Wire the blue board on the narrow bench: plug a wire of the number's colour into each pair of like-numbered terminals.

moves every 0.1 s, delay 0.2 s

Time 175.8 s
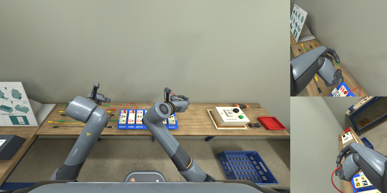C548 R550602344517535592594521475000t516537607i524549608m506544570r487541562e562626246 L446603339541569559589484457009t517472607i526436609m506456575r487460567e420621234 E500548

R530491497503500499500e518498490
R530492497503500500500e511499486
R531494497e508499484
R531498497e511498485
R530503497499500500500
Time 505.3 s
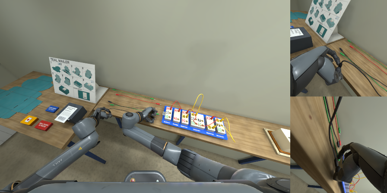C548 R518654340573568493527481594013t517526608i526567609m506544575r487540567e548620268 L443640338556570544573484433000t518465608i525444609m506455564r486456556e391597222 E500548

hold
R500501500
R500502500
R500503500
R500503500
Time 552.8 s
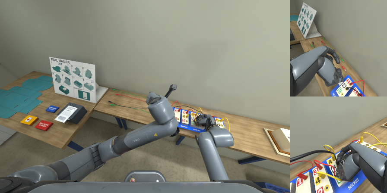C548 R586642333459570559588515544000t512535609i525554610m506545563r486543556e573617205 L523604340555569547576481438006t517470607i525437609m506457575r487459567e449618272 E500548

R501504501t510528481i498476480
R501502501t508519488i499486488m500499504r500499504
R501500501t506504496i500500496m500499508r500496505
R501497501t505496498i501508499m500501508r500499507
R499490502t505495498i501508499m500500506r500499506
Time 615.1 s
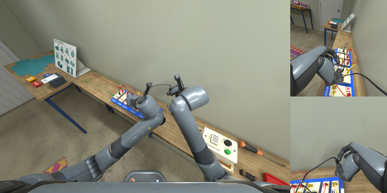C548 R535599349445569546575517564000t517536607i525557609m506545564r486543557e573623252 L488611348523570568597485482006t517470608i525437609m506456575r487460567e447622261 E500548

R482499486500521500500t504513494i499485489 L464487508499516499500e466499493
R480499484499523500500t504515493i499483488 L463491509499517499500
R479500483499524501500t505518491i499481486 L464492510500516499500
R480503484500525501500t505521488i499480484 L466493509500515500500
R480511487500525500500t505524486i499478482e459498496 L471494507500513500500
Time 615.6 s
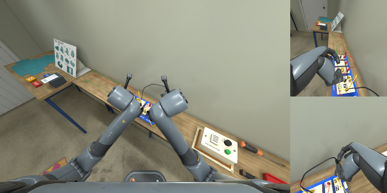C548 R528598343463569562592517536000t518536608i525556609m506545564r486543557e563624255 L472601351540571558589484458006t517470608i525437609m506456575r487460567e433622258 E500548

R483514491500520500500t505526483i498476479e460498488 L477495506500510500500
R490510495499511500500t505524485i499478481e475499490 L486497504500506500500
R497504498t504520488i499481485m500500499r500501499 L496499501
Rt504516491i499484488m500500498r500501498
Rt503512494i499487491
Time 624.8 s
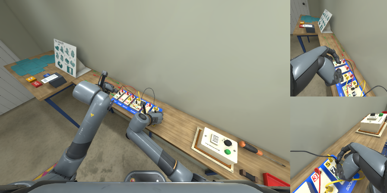C548 R517641341493569572598519491000t516536608i525556610m506545563r486543556e553626246 L457599354554569547576484437006t517470608i525437609m506456575r487460567e422620251 E500548

R500498501496500499500t503516491i499485489
R500496503492500499500t503514493i499486491
R500497505
R501499505498500500500
R501501503
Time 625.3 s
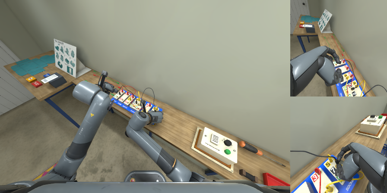C548 R517641342494573568598517491000t516536608i525556610m506545563r486543556e551625248 L457599354554569548576484437006t517470608i525437609m506456575r487460567e422620251 E500548

R500501501
R500502500
hold
R500502500
hold
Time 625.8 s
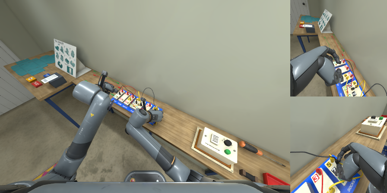C548 R517641343494575566598517490000t516536608i525556610m506545563r486543556e550625249 L457599354554569548576484437006t517470608i525437609m506456575r487460567e422620251 E500548

hold
R500499500t504518490i499483488
R500498500t504521488i498480486
R499497499t504520488i498481486
R498498498t504516491i499484489m500500499r500501499
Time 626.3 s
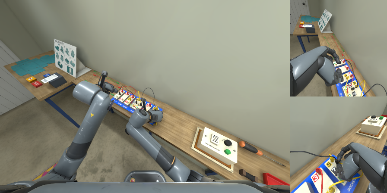C548 R517641343494575566598517490000t516536608i525556610m506545563r486543556e551625249 L457599354554569548576484437006t517470608i525437609m506456575r487460567e422620251 E500548

R499501499t503514492i499486490
R500502500
R500503500r500500501
R500503500
Rt504516492i499484490m500500501
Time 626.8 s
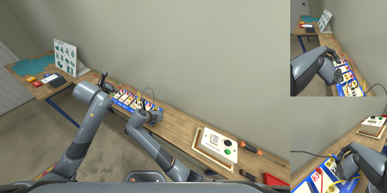C548 R517641342494574566598517490000t516536608i525556610m506545562r486544555e550625249 L457599354554569547576484437006t517470608i525437609m506456575r487460567e422620251 E500548

Rt504518490i499482488
R500502500499500500500t504521488i498480486
Rt505523486i498478483
Rt506526482i498475479
R500499500t506527481i498474478
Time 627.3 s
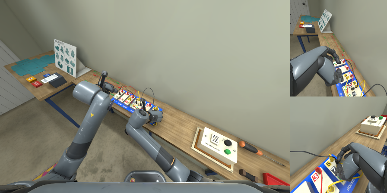C548 R517641342494575566598517490000t516536608i525556611m506545563r486543556e550625249 L457599354554569548576484437006t517470608i525437609m506456575r487460567e422620251 E500548

R500497501
R501497502t506526483i498475480
R502498502t505522487i498479484m500500499r500500499
R501500502t505518489i499482487m500500498r500500498
R500502501t504514492i499485490r500500499
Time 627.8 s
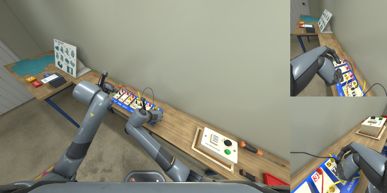C548 R517641343494575566598517490000t516536608i525556611m506545563r486543556e550625249 L457599354554569547576484437006t517470608i525437609m506456575r487460567e422620251 E500548

R500503500m500500499
R500503500m500500501r500500501
hold
hold
hold
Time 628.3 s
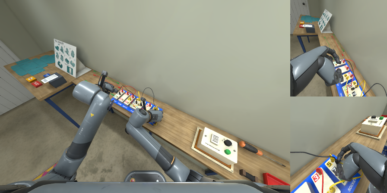C548 R517641343494575566598517490000t516536608i525556611m506545562r486543556e550625249 L457599354554569547576484437006t517470608i525437609m506456575r487460567e422620251 E500548

hold
hold
R501501500
hold
hold
Rt504517490i499483488m500500501
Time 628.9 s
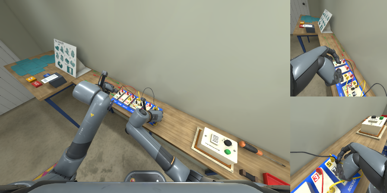C548 R517641343494575566598517490000t516536608i525556611m506545563r486543556e550625249 L457599354554569547576484437006t517470608i525437609m506456575r487460567e422620251 E500548

Rt504521488i498480485
Rt505523485i498478482
R500502500t505526483i498476480
Rt506528481i498474478
hold
hold
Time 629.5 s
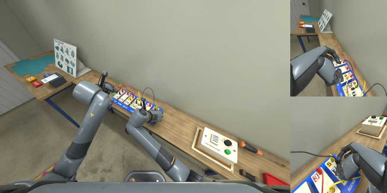C548 R517642343494575566598517490000t516536608i525556611m506545563r486543556e550625249 L457599354554569548576484437006t517470608i525437609m506456575r487460567e422620251 E500548

R500502501
hold
hold
R500501501
hold
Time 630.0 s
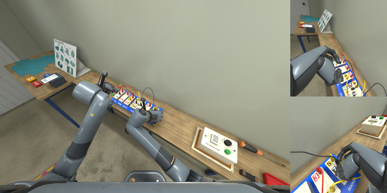C548 R517642343494575566598517490000t516536608i525556611m506545563r486543556e550625249 L457599354554569548576484437006t517470608i525437609m506456575r487460567e422620251 E500548

hold
R501501500
R501502500
R501503500
R501504499
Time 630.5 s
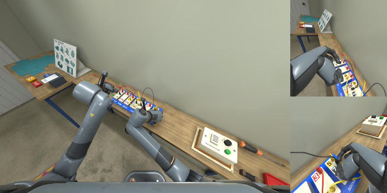C548 R517642343494575566598517490000t516536608i525556611m506545563r486543556e550625249 L457599354554569548576484437006t517470608i525437609m506456575r487460567e422620251 E500548

R501505499
R501505500
R500505500
R500505500
R500504500
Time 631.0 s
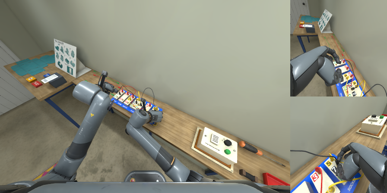C548 R517643343494575566598517490000t514536609i525555610m506545563r486543556e550625249 L457599354554569548576484437006t517470608i525437609m506456575r487460567e422620251 E500548

R500504500
R500504501t510529479i498475480
hold
hold
R500502501t509527481i499478482m500499501r500499501
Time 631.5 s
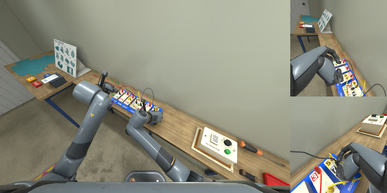C548 R517644343494575566598517490000t513536610i525554609m506545563r486543556e550625249 L457599354554569548576484437006t517470608i525437609m506456575r487460567e422620252 E500548

R500501501t506516490i499489491m500499505r500498504
R500499501t504501496i500502498m500499509r501496507
R500496501t504495498i501507500m500500508r500499507
R500488500502500500500t504495498i501508500m500500506r500500506
R499482499504500500500t503494500i501507501r500500504e504500503
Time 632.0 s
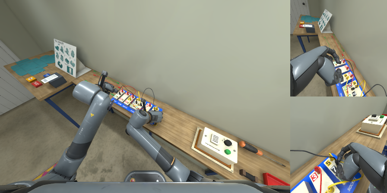C548 R517644343494575566598517490000t515535608i525556608m506544570r487540561e550625248 L457599354554570547576484437006t517470608i525437609m506456575r487460567e422620251 E500548

R499487501505499500500t500498500i500502500m500500502
R499494504505499500500
Rt499501500
R500500501i500499500
hold
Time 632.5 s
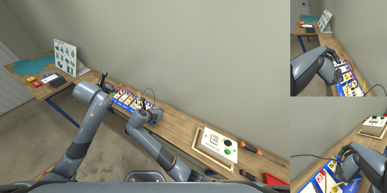C548 R517638344493570571598518492007t517530607i525562609m506544575r487540566e552625250 L457599354554569547576484437006t517470608i525437609m506456575r487460567e422620251 E500548

Rt500504500i500495500
R500501500
Rt500504500i500495500
Rt500503500i500495500
Ri500495500
Rt500498500i500499500
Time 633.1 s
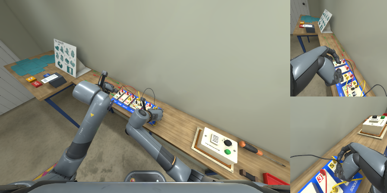C548 R517638344493570571598518492000t517535607i525557609m506544575r487540566e552625250 L457599354554569547576484437006t517470608i525437609m506456575r487460567e422620251 E500548

Rt501504498i500495497m500500499r500500499
Rt501509496i499492495m500500497r500500497
Rt501510496i499491495
Rm500500497r500500497
Rt502511495i499490494m500500497r500500497
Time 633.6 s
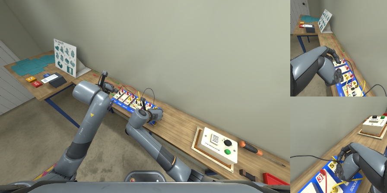C548 R517638344493570571598518492000t517535608i525555609m506544573r487540564e552625250 L457599354554569547576484437006t517470608i525437609m506456575r487460567e422620251 E500548

Rt503510495i499491494m500500497r500500497
R501502500i499491495m500500497r500500497
R501503500t503511495m500500497r500500497
R501504500m500500497
R501506501500500500500
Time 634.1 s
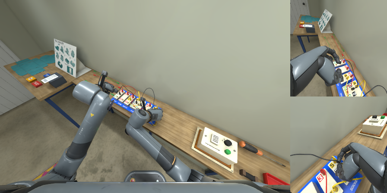C548 R517638344493570571598518492000t516536607i524551608m506544568r487540560e552625250 L457599354554569548576484437006t517470608i525437609m506456575r487460567e422620251 E500548

R502508501m500500497r500501499
R502510501
R502511501
Rm500501499r500501499
hold
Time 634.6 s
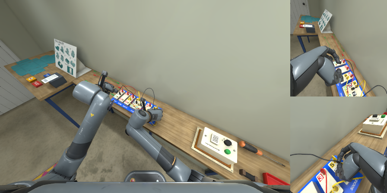C548 R517638345492569572598518493000t516536607i524550607m506544564r487541558e552625250 L457599354554569548576484437006t517470608i525437609m506456575r487460567e423620252 E500548

hold
R502511501
R501513501
R501515501
R501516501
R501516501
hold
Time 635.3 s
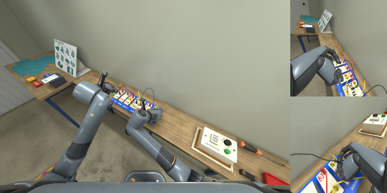C548 R516639345492569572598519493000t516536606i524550606m506545563r487542557e552625250 L457599354554569548576484437006t517470608i525437609m506456575r487460567e422620252 E500548

hold
R502516502
hold
R502517503
hold
R502517502
hold
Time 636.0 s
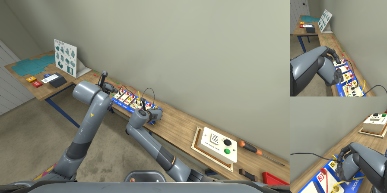C548 R516639346492569572598519493000t516536606i524550605m506545563r487542557e552625251 L457599354554569548576484437006t517470608i525437609m506456575r487460567e422620252 E500548

hold
R501512502t502510497i499495500m500499501r500501500
R501507502t501504499i500502502m500499505r500499504
R501503502t501498501i501509504m500500506r500500507
R501499502t501495501i501512503m500499508r500500507
R501497499t501495502i501511503m500500507r500499506
R501495496i501508501
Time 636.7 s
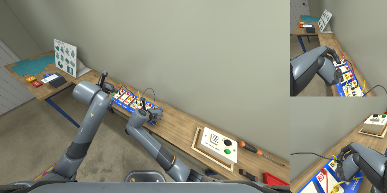C548 R516639345492570571598518492000t517535606i525553606m506544568r487541561e551625250 L457599354554569548576484437006t517470608i525437609m506456575r487460567e422620252 E500548

R501497495i500504501
Ri500499500m500500501
hold
Rt500504500i500497500
Rt500505500i500495500
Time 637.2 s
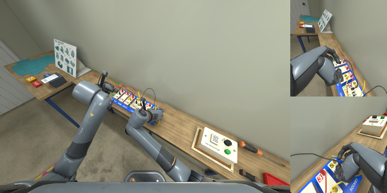C548 R517638344493570571598518492007t518530608i526564609m506544575r487540566e551625249 L457599354554569548576484437006t517470608i525437609m506456575r487460567e422620252 E500548

Ri500495500
Rt500503500i500495500
Ri500495500
Rt500503499i500495500
Rt500504500i500495500
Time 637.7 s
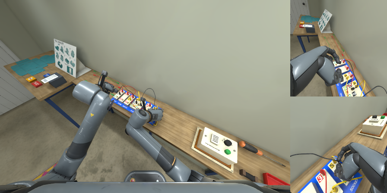C548 R517638344493570571598518492000t518535608i525557609m506544575r487540566e551625249 L457599354554569548576484437006t517470608i525437609m506456575r487460567e422620251 E500548

Rt500500499i500499499
Rt500505497i499495497m500500499r500500499
Rt501510495i499491494m500500497r500500497
Rt501512494i499489493
R500501500t502512494i499490494m500500497r500500497
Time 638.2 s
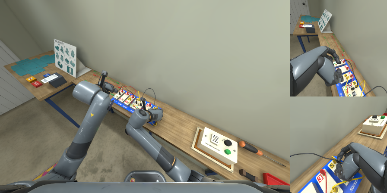C548 R517638344493570571598518492000t517536608i524553609m506544575r487540566e551625249 L457599354554569547576484437006t517470608i525437609m506456575r487460567e422620251 E500548

Rm500500497r500500497
R501503500m500500497r500500497
R502504500m500500497r500500497
R502506500m500500497r500500497
R501508500m500500497
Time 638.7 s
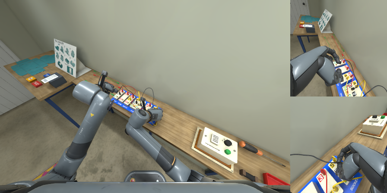C548 R517638344493570571598518492000t516538607i524548606m506544570r487540561e551625249 L457599354554569548576484437006t517470608i525437609m506456575r487460567e422620251 E500548

R501511500m500500497r500501498
R502512500m500500497
R502512500r500501499
Rm500501498r500501499
R502512500r500501499
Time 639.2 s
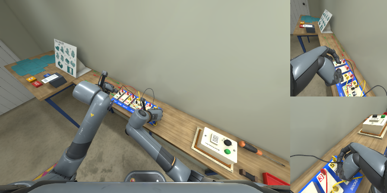C548 R517638345492569572598518493000t516538607i524548606m506544565r487541558e551625250 L457599354554569548576484437006t517470608i525437609m506456575r487460567e423620252 E500548

Rr500501499
hold
R502513501
R501514503
R501515503
R501515503
R502515502
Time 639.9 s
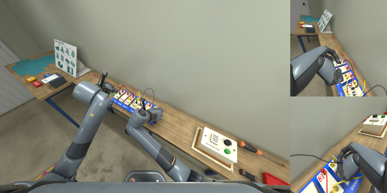C548 R516638346493569572598518493000t515538606i524548606m506545563r486543556e551625250 L457599354554569548576484437006t517470608i525437609m506456575r487460567e422620252 E500548

hold
R501511500
hold
R501510500i500494498
R501504500t503506497i500499499m500499503r500499502
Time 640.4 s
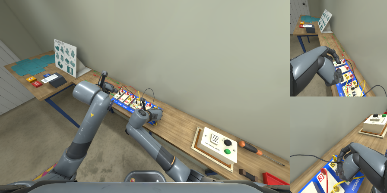C548 R516639346493569572598518493000t515538606i524548606m506545563r486543556e551625250 L457599354554569548576484437006t517470608i525437609m506456575r487460567e422620252 E500548

R501499500t503498500i501508502m500498507r500499505e502500503
R501498500t502492502i501514503m500500507r500497507
R501497499t501491502i501514503m500499508r500498507
R501495491t500494501i501511502m500500506r500499505 L500499498
R501493484500499499500i501504501r500500503 L500499498500499500500
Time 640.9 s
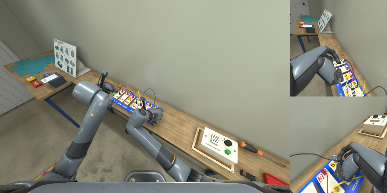C548 R517638345493570571598518492001t518534607i525558608m506544570r487540562e551625250 L457599354554570547576484437006t517470608i525437609m506456575r487460567e422620251 E500548

R501489482496495495500i500501500 L500499497500498500500
R502484485492490491500i500498500 L501498497500498500500
R502482490489486488500 L501498497500498500500
R501481495488484486500 L501498497500498500500
R500481497487483485500e510497519 L500498496500497500500
